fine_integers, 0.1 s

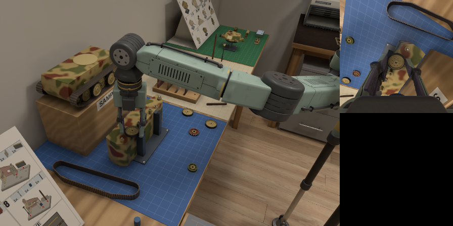R 825 261 129, 1 0 -100, 97 25 1, 43. Base. Camera 589 814 667, 17 -76 -63, -97 -25 4
82511,26056,12903,19166,24865,93,4329,0,0,0

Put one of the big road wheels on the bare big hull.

82513,26052,12593,19179,24867,69,3418,-1,1,0
